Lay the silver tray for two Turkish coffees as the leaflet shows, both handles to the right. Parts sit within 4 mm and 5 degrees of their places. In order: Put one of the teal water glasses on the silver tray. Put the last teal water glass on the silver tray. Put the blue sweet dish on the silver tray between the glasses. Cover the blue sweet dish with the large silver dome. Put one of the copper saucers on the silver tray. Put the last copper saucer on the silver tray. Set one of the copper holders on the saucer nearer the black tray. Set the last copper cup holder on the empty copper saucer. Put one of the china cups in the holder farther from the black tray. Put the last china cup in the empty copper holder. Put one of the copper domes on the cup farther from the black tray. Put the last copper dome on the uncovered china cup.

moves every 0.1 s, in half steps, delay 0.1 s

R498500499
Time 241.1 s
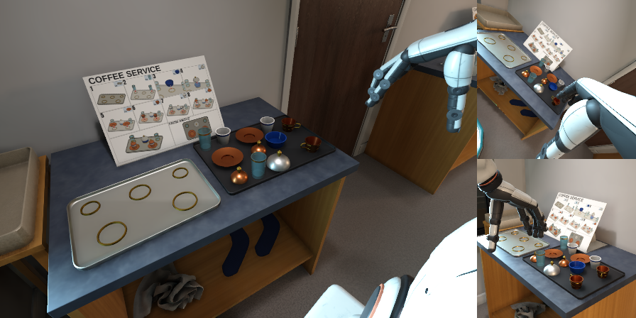C539 R594569374500600500433500574136t521485675i530648677m506649678r482650673l460647646e553490276

hold
Ri501500500m501500500r500485502l500497502
Ri503500500m502500500r501441491l502469509
Ri503500500m503500500r502417458l509424494
Rr503432425l510415454
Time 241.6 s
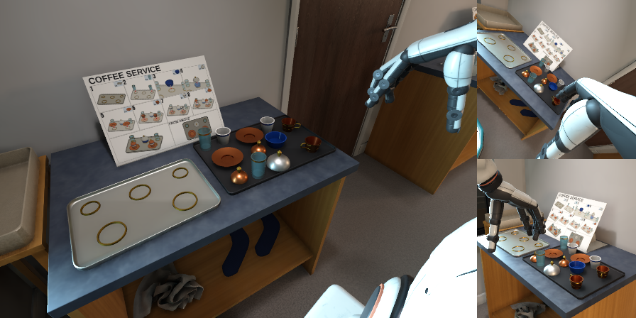C539 R594569374500600500433500574136t521485675i532648677m507649678r483605669l462624654e553490276

Rr502470436l506448436
Rl501487452
Rr501500492l500501482
Rr501500497l501500497
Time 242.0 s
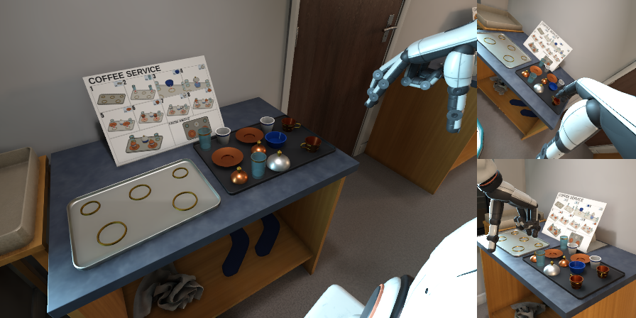C539 R594569374500600500433500574136t521484675i533648677m509649678r486557596l469554589e553490276

Rl501500497 B502496495
Rl501500497 B507484483
B513469468
Rl501501498 B518458457
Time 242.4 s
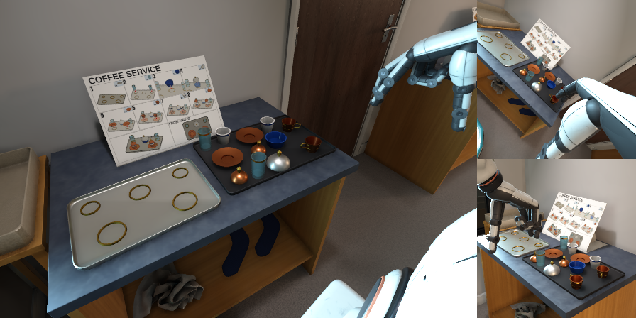C539 R599568376500600501435500576136t521484675i533648677m509649678r486557594l470554587e554490278

B521452450
Rl500501499 B520452450
R500498500 B517459457
B512472470
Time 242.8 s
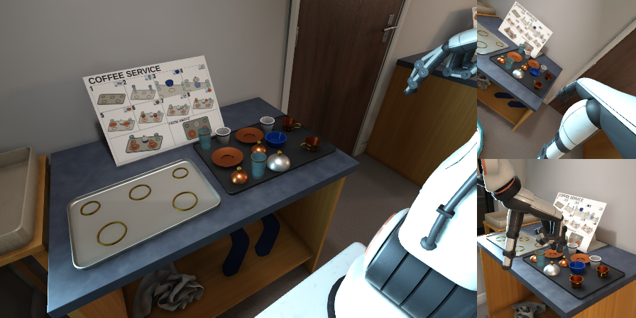C539 R630569390499600500448500586136t521484675i533648677m509649678r486557594l470555585e570490301

B506487484
hold
hold
hold
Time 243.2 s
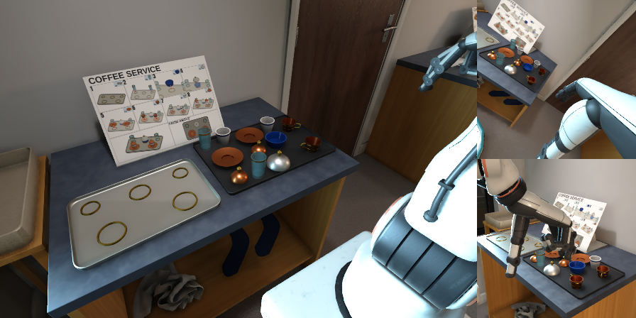C539 R634568391499600500451500587136t521484675i533648677m509649678r486557594l470555585e573490304

hold
hold
hold
hold
R488494500t500504501i501493501m500496500
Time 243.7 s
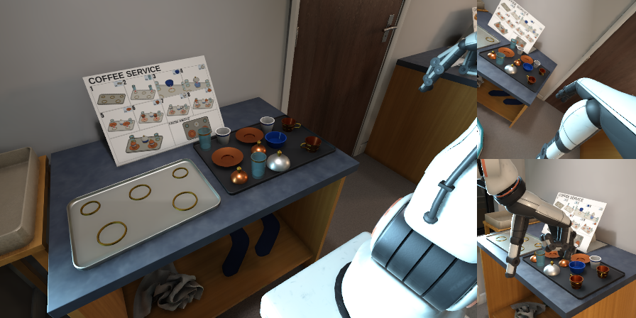C539 R634569391500600500451500587136t521484675i533648677m509649678r486557594l470555585e573490304

R473492501500498500500t500510501i501487501m500490500
R444502504500494500500t500511501i500486500m500488500
R419516507500490498500t500513500i500489500m500488500
R405526509500486498500t500512500i500488500m500488500
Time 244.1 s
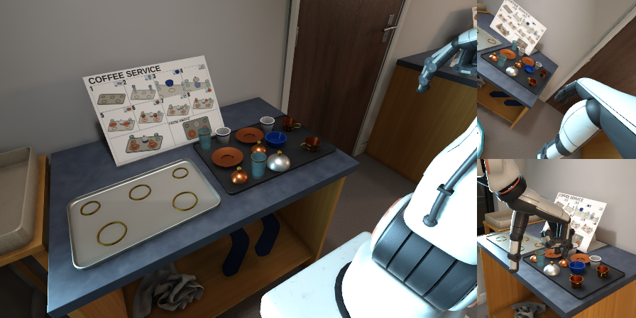C539 R626569391500600500448500585119t522495677i534633678m509638678r486557594l470555585e567490300

R399530508500484500500t500512500i500487500m500488500
R399532508500482502500t500513500i500488500m500488500
R399534508502482502500t500512500i500488500m500488500
R399534508502482502500t500511500i500488500m500488500
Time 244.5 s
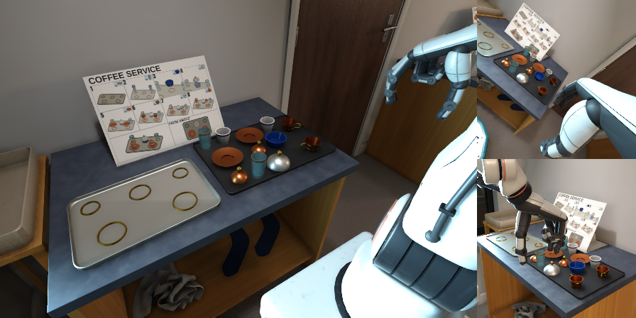C539 R605576393501600499438501578087t522512677i534618678m509622678r486557594l470555585e561490294

R399532508502482502500t500510500i500495500m500488500
R400532510502482502500t500509500i500496500m500495500
R400532510502482502500t500502500m500495500
R399532508502482502500t500502500
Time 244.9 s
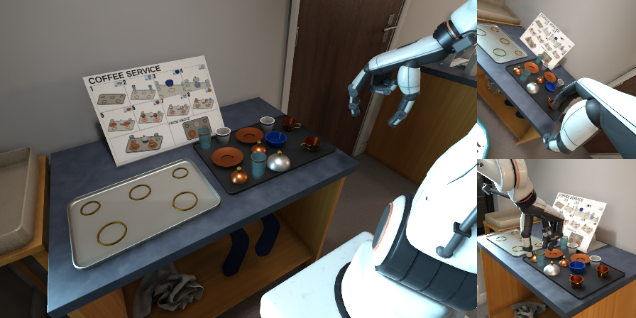C539 R586582395501600500429501570065t522523677i534609678m509610678r486557594l470555585e560490291

R399532508502482502500i500498500l500500499
R399534508502482502500t500509499i500495499m500496499r500501497l500501497
R399534510501482504500t500501500i500499500m500499500r500501500l500500499
R400532510501482504500i500502500m500501500l500500501
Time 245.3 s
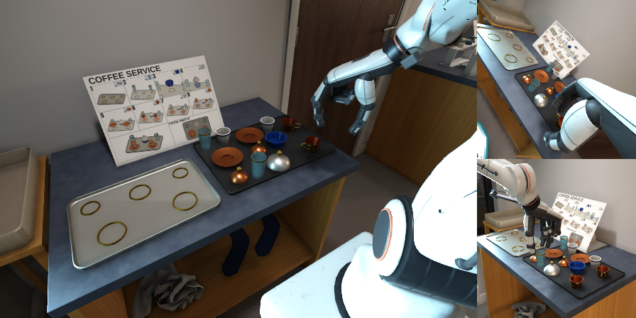C539 R561591397502600499419502559055t522528676i534604678m509606677r486557592l470556583e562490290

R400532510502482502500
R401532508502482502500t500499500i500501500
R399534508503482505500
R402534510503482505500l501500500
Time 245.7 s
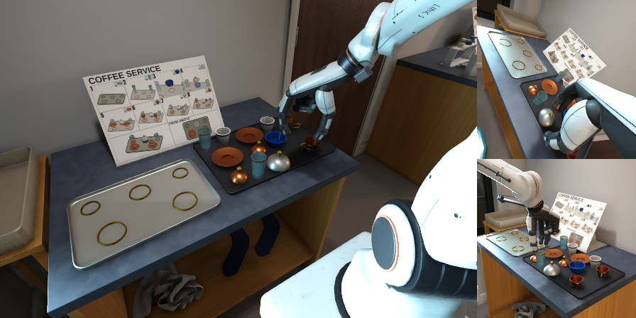C539 R542597398502600499413502548060t521526677i534607678m509607678r486558594l469556585e564490294

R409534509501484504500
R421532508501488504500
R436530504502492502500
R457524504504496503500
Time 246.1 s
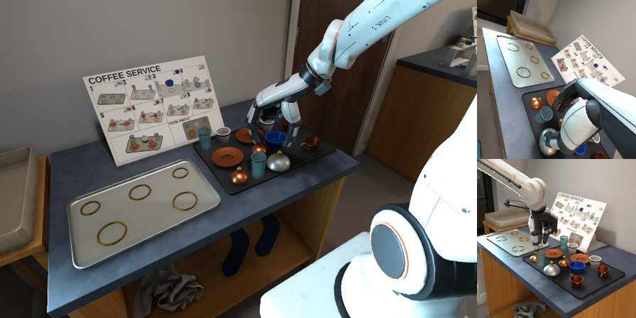C539 R521606400501600499407502537060t521526676i534607678m509608678r486558594l470556585e563490305

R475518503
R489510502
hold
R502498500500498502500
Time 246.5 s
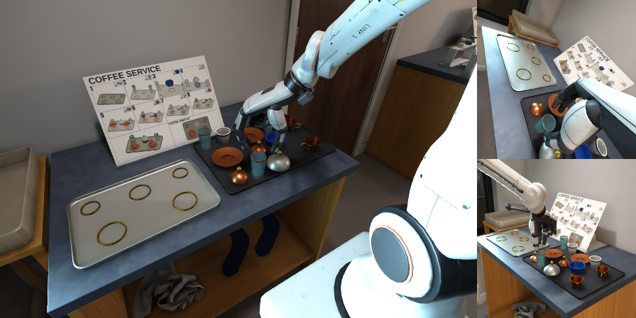C539 R516609401501600500407501536060t521526676i534607678m509608678r486558594l470556585e563490307

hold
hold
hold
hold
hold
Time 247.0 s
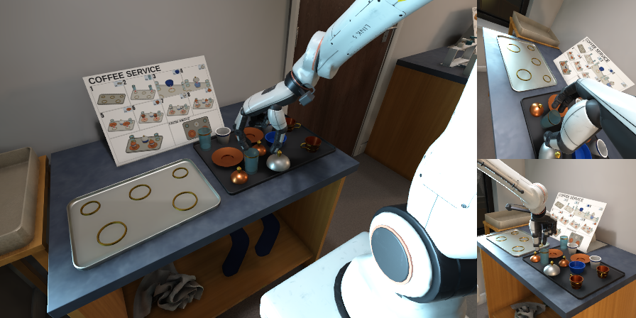C539 R516609401500600500406500535060t521526676i534607678m509608678r486558594l470556585e563490307

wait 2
R497488504500504500500
R490480510500508500500
R480486521502516500500
R472500529502524500500
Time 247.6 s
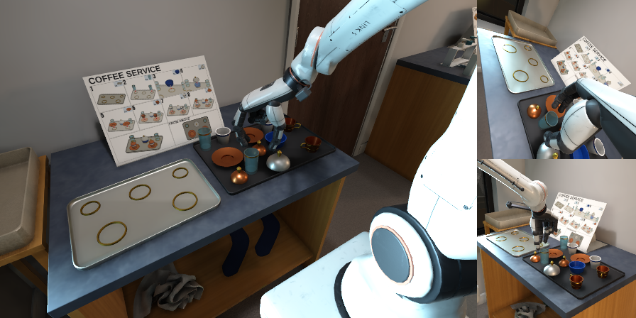C539 R513606403500600500409500541060t521526676i534607678m509608678r486558594l470556585e563490307

R479512525500522500500
R490516512500512500500
R497512504502506500500
hold
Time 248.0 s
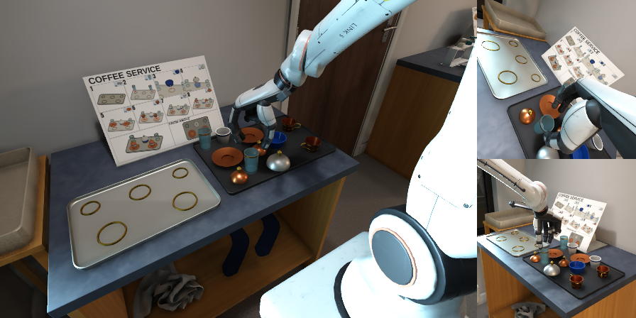C539 R510609407500600499414501551060t521526676i534607678m509608678r486558594l470556585e562490309

hold
hold
R500514500
R500528500
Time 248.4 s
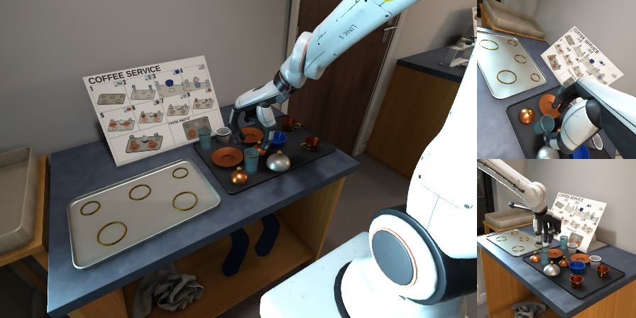C539 R510609407500600500414500551060t521526676i534607678m509608678r486558594l470556585e562490309

R500540498
R502540498
R502534498
R502524498t500503500i500498500m500497500
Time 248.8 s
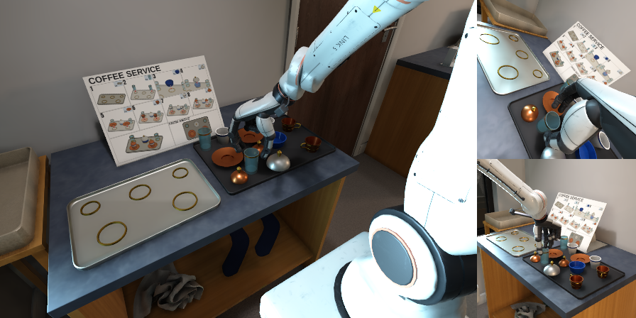C539 R510618407500600500414500551060t521526676i534607678m509608678r486558594l470556585e560491313

R500516498t500505500i500495500m500495500
R500510500
Rt500504500i500495500m500495500
Rt500503500i500496500m500495500
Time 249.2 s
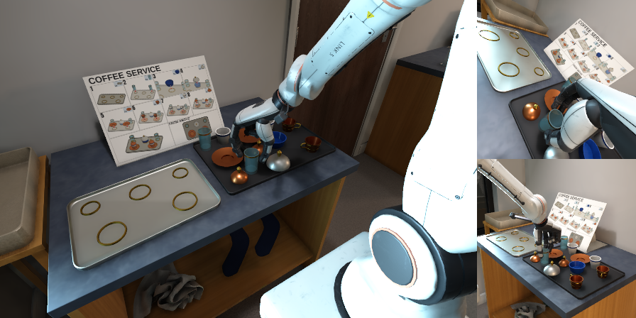C539 R510622407500600500414500551051t522530676i534602678m509603678r486558594l470556585e560492316

Rt500503500i500496500m500495500
Rt500504500i500496500m500495500
Rt500504500i500496500m500495500
Rt500504500i500496500m500495500
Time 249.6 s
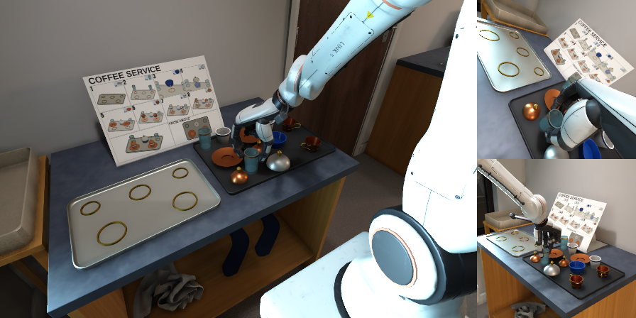C539 R510621407500600500414500551040t522534677i534597678m509596678r486558594l470556585e560492316

Rt499500500i500501500m501500500
Rt500506499i500498500m500498499r499500499l500500499
Rt501512498i499496499m500496498r499500496l500500496
Rt501515496i499493498m500493497l501500496
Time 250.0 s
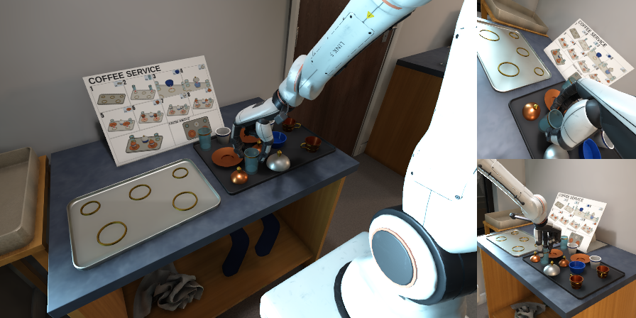C539 R510621407500600500414500551038t522536677i534596678m509595678r486557592l470556583e560492316

R500490498t501514497r500500496l501501496
R500476498t501515497i499492499m500492498r500500496l501501496
R488458498i499492499r500501496
R468442498r500501496l500501497
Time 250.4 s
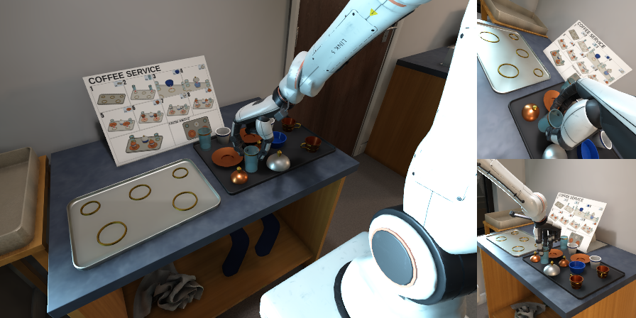C539 R509617407500600500414500551037t522536677i534595678m509595678r486557587l470557578e560491313

R442444497i499492498r500501496l500501497
R417464497
R403488496r500501496l500501497
R399502495500500502500
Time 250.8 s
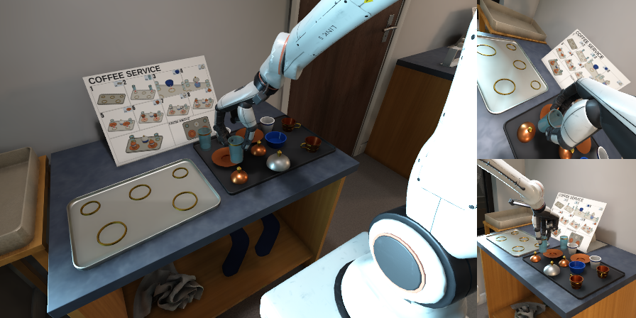C539 R496609406501600500414501551037t522536677i534595678m509595678r486558583l469558575e559491311

R397506497
R397506495r499502498l500501499
R399506495
R403508496
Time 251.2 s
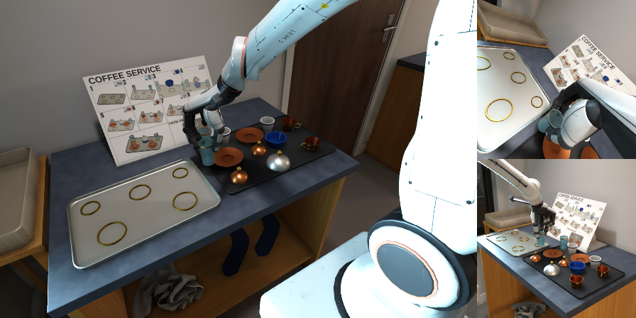C539 R473611405501600499414501551037t522536677i534595678m509595678r486560580l469559573e553493317

R413510496
R427510497
R448512496
R468514498
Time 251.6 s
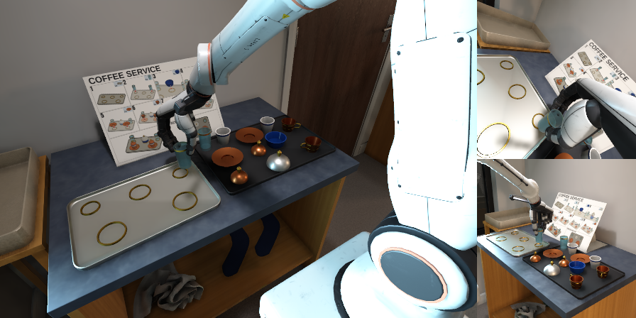C539 R456613405501600500414501551037t522536677i534595678m509595678r485560580l469560573e544496323

R484512497
hold
hold
R504496501
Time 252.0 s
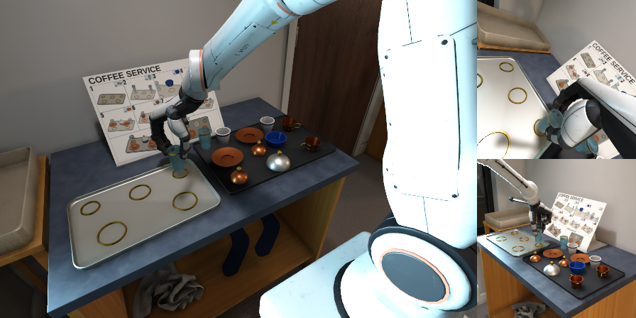C539 R452616404501600500414501551037t522536677i534595678m509595678r485560580l469560573e541497325

hold
hold
hold
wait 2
R505510497
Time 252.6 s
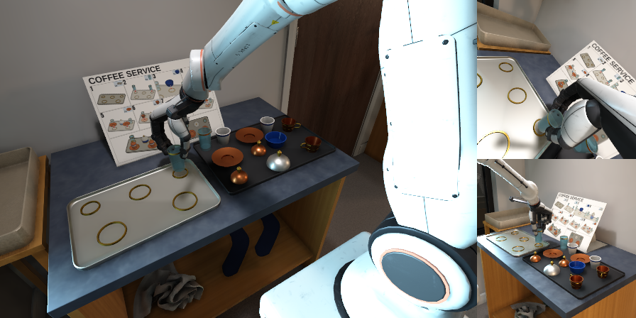C539 R452616405500600500414500551037t522536677i534595678m509595678r485560580l469560573e541497325

R505522497
R505524497
R502516498
R502510498
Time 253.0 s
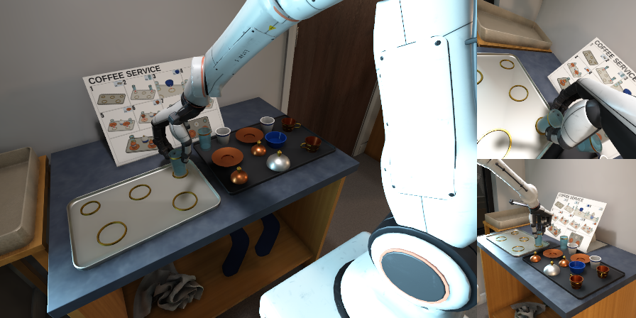C539 R452620404500600500414500551037t522536677i534595678m509595678r485560580l469560573e540498326

R502506498
hold
hold
hold
R502498500t501508499i500496499m500496499
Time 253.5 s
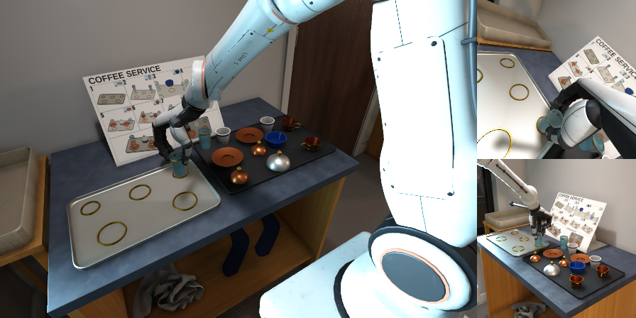C539 R452621404500600500414500551037t522536677i534595678m509595678r485560580l469560573e539498327

Rt499500500i500499500m500499500
Rt500499500i500501500m500501500
Rt500499500i500502500m500502500
Rt500499500i500503500m500503500
Rt500498500i500503500m500503500
R502498498t500493500i500508500m500508500r500500504l501497503
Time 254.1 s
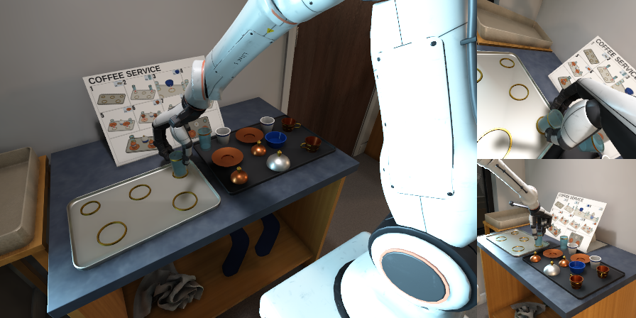C539 R452621404500600500414500551043t521534677i534598678m509598678r485560580l469560573e539498327

Rt500494500r500498505l500498504
Rt500497500i500504500r501496506l501497507
Rr500498508l501499505
Rr500500506
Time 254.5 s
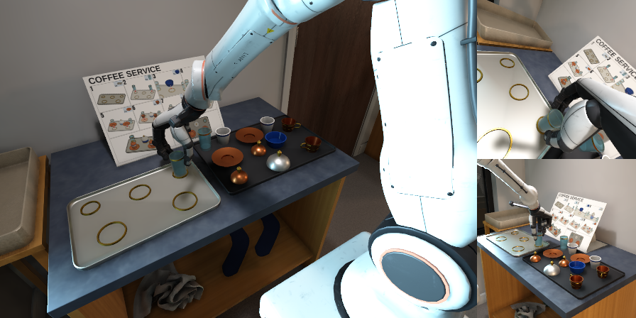C539 R452621404500600500414500551055t521528677i534605678m509605678r486557586l469556578e539498327

Rr500501505l501500502
R502490498r500500503l500500502
R502474498r500500503l500500502
R508458514l500500502
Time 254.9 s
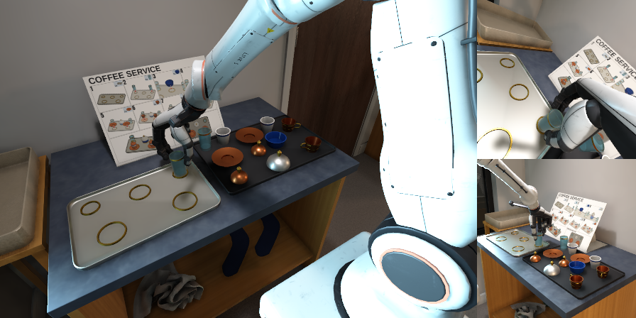C539 R453621404500600500414500551055t521528677i534605678m509605678r486557592l469556581e540498327

R521448539r500500501l501500502
R535452563
R544464581l501499501
R548478590t500497500i500502500m500502500
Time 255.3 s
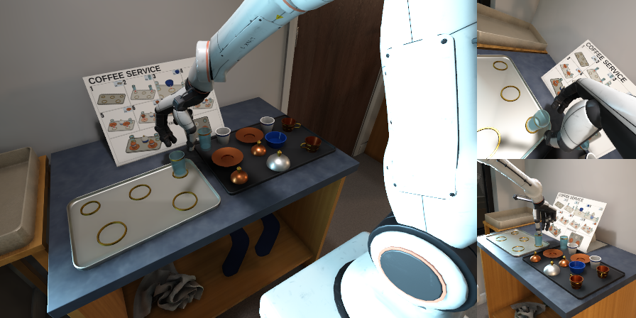C539 R457610414500600500414500551055t521528677i534605678m509605678r486557594l470556584e543498329

R549486588
R544490579
R536496568
R527502552
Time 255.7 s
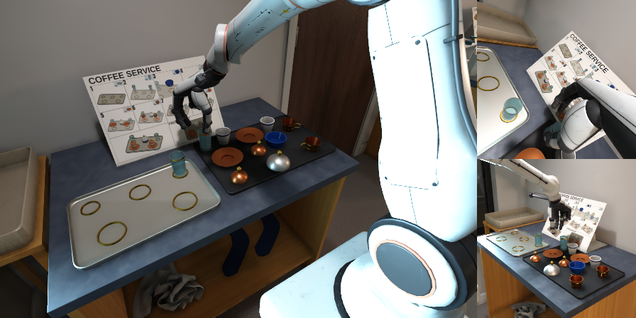C539 R467608433500600499414500551059t521526677i534607678m509607678r486557594l470555584e543502338

R518508534
R511508516
hold
hold
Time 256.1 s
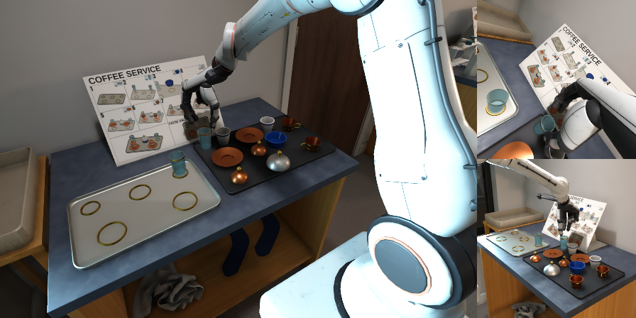C539 R470610439500600500414500551060t521526677i534607678m509607678r486557594l470555584e543504341

hold
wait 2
R500498498
hold
R500498498
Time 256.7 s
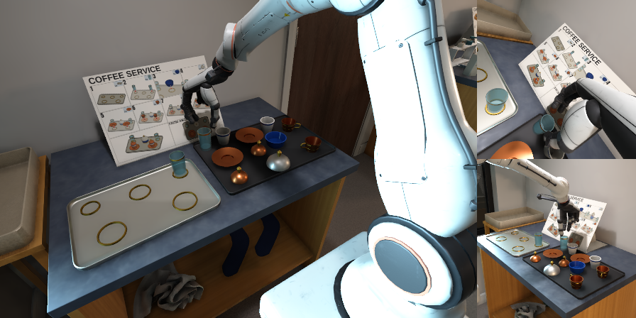C539 R470610439500600500414500551060t521526677i534607678m509607678r486557594l470555584e543504341

hold
hold
R502512498
R502528498
R502540498
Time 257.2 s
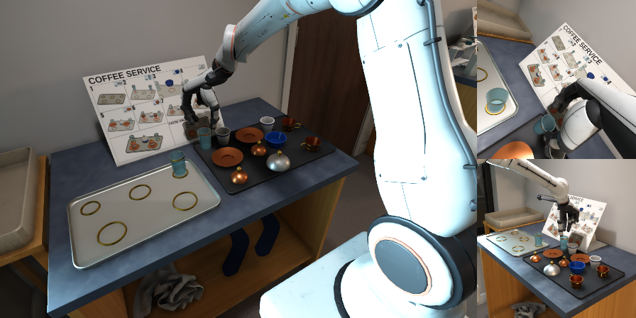C539 R470613439500600500414500551060t521526677i534607678m509607678r486557594l470555584e543505342

R502538498
R502534498
R502524498t500504500i500496500m500496500
R502516498t500507500i500494500m500494500
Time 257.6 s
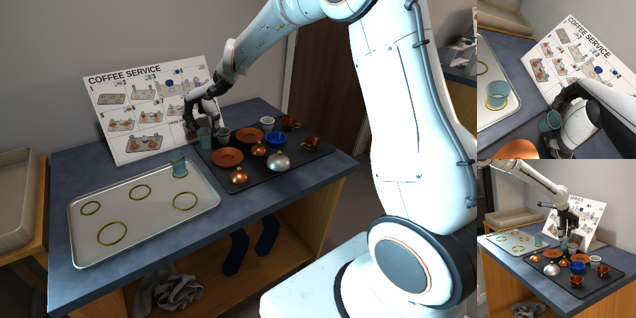C539 R470620439500600500414500551058t521526677i534606678m509606678r486557594l470555584e541507345

R502510498i500494500m500494500
Rt500505500i500494500m500494500
Rt500505500i500494500m500494500
Rt500505500i500494500m500494500
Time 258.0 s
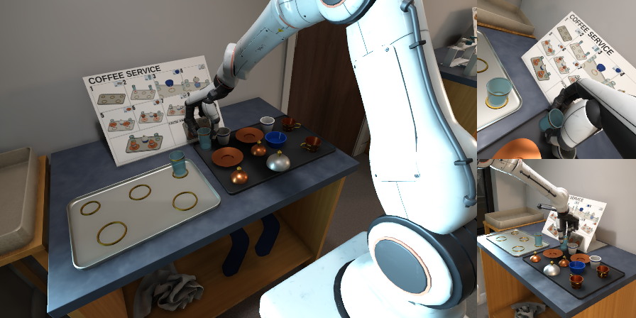C539 R470622439500600500414500551042t521534677i534597678m509598678r486557594l470555584e541507345

Rt500505500i500493500m500494500
Rt500503499i499497499m500498499
Rt501509498i499496499m499496498r500500497l500501498
Rt501516496i499494498m499494497r500500496l501500496
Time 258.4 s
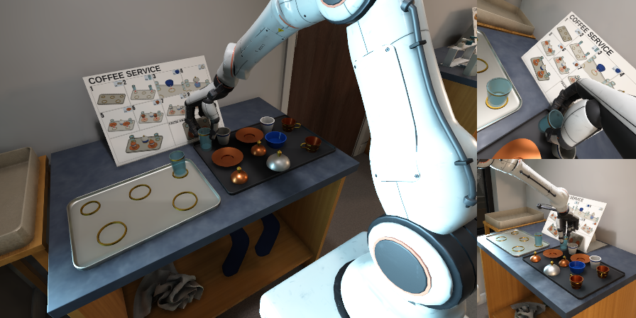C539 R470622439500600500414500551039t521535677i534594678m509595678r486557593l470556584e541507345

Rt501517496i499493498m500493497r500500496l501501496
R500496498t501517496i499491498m500492497r500500496l501501496
R496482497r500500496l501501496
R489466494r500501496
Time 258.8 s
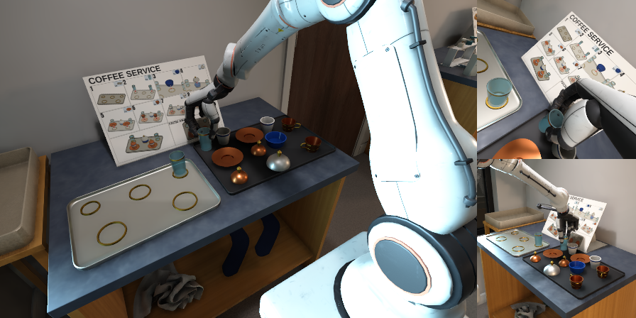C539 R470621439500600500414500551037t521536677i534594678m509595678r486557588l470557578e541507345

R461458480r500501496l500501497
R434462463m500492498r499501496l500501497
R413470451
R408480446r499501497l500501497
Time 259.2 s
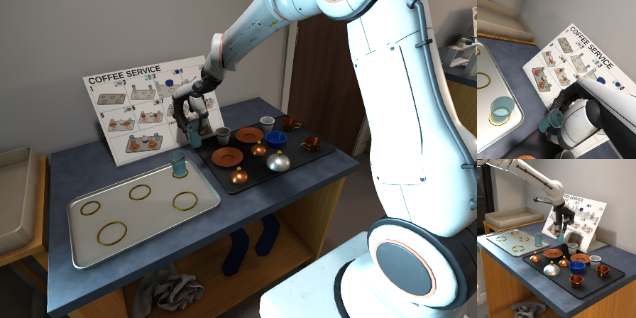C539 R459614433500600500414500551037t521536677i534594678m509595678r486558583l470558575e539505341

R409490442
R412496437r500502498l500501498
R413498433
R414498429
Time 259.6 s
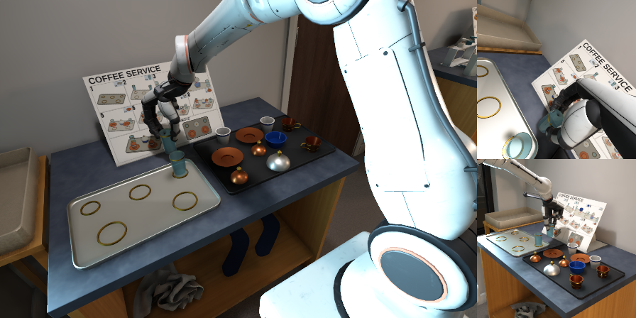C539 R440612421501600500414501551037t521536677i534594678m509595678r486559580l469559572e533505337

R416498427r500502499
R422498426
R425498421
R428498417
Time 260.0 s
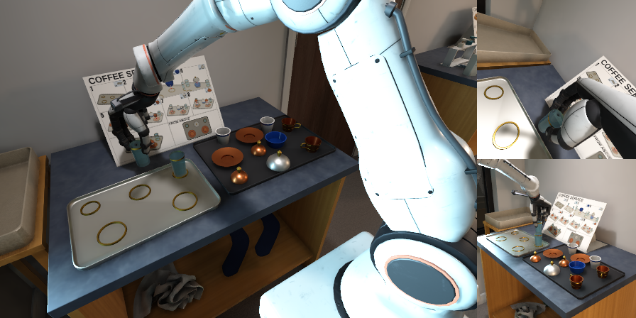C539 R419613403501600500414501552037t521536677i534594678m509595678r486561580l469559572e524506330

R431498414
R435498415500498502500
R439500413
R445502412
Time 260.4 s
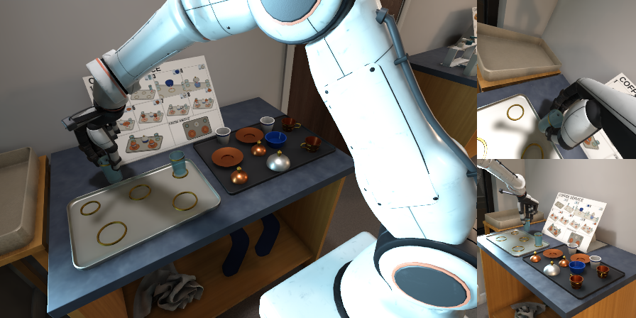C539 R406613387501600500414500551037t521536677i534594678m509595678r486561580l469559572e520507326

R454504420
R465504437
R476508455
R487510471
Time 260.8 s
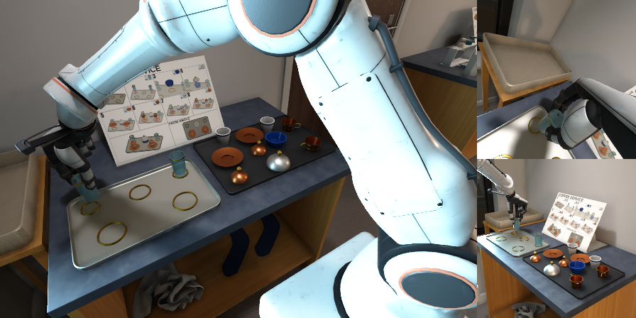C539 R396615370501600501414500551037t521536677i534594678m509595678r486561580l469559572e514509320

R496506487
hold
R502496498
hold
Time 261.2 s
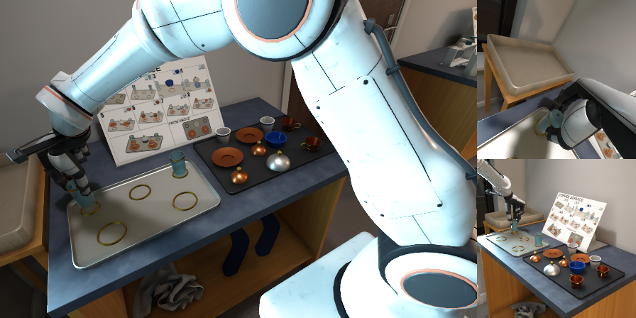C539 R395616368500600500414500551037t521536677i534594678m509595678r486561580l469559572e513509319

R502498498
R502510500
R502522500
R504524499
R504516499
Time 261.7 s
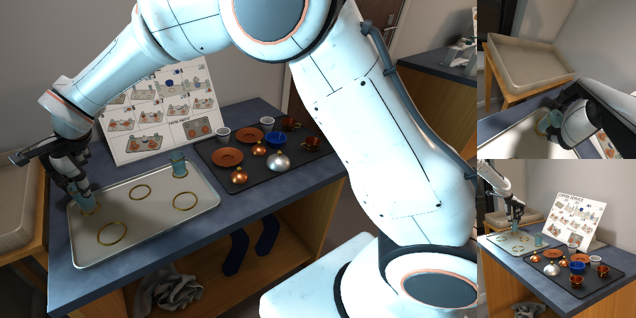C539 R395619368500600500414500551037t521536677i534594678m509595678r486561580l469559572e512510320

R502508498
R502504500
R502500500
hold
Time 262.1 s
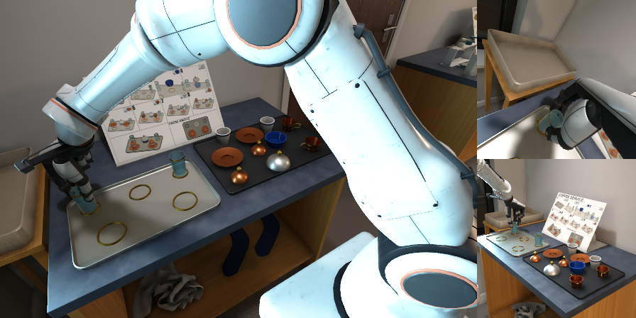C539 R395622368500600500414500551037t521536677i534594678m509595678r486561580l469559572e512511320

hold
hold
hold
R504498499
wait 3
Rt501508499i499496499m500496499
Rt500501500i500499500m500499500
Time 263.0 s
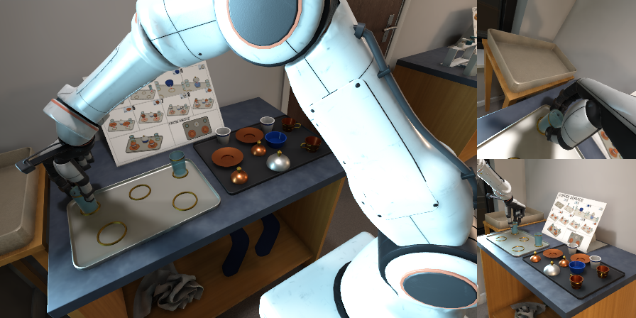C539 R395622368500600500414500551037t521536677i534594678m509595678r486561580l469559572e512510320

Rt500499500i500501500m500501500
Rt500499500i500502500m500502500
Rt500499500i500503500m500503500
Rt500498500i500503500m500503500
Rt500492500i500509500m500508500r500497504l501498505
